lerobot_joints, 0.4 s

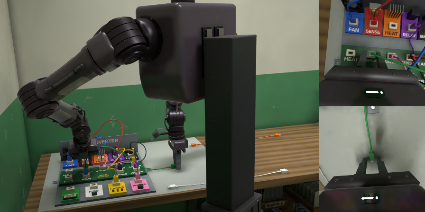R joints 58 55 -112 110 -48 -32 81, 288 -224 854, 0 0 -100, 81 -58 0, 30. L joints 55 32 -90 80 -34 -25 84, 550 58 894, 38 -29 -88, -58 -82 1, 28. Torso joints 904. Base. Camera -613 840 1442, 66 -71 -23, -74 -67 -5
{"right_j1.pos": 58.3, "right_j2.pos": 55.4, "right_j3.pos": -111.6, "right_j4.pos": 110.1, "right_j5.pos": -47.6, "right_j6.pos": -32.0, "right_j7.pos": 81.4, "right_grip.pos": 27, "left_j1.pos": 54.9, "left_j2.pos": 31.6, "left_j3.pos": -89.6, "left_j4.pos": 80.1, "left_j5.pos": -33.5, "left_j6.pos": -25.2, "left_j7.pos": 83.5, "left_grip.pos": 25, "t1.pos": 904.1, "forward.pos": 0.0, "left.pos": 0.0, "turn_left.pos": 0.0}

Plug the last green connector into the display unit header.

{"right_j1.pos": 58.3, "right_j2.pos": 55.4, "right_j3.pos": -111.6, "right_j4.pos": 110.1, "right_j5.pos": -47.6, "right_j6.pos": -31.9, "right_j7.pos": 81.4, "right_grip.pos": 0, "left_j1.pos": 54.9, "left_j2.pos": 31.6, "left_j3.pos": -89.6, "left_j4.pos": 80.0, "left_j5.pos": -33.5, "left_j6.pos": -25.1, "left_j7.pos": 83.5, "left_grip.pos": 25, "t1.pos": 904.1, "forward.pos": 0.0, "left.pos": 0.0, "turn_left.pos": 0.0}
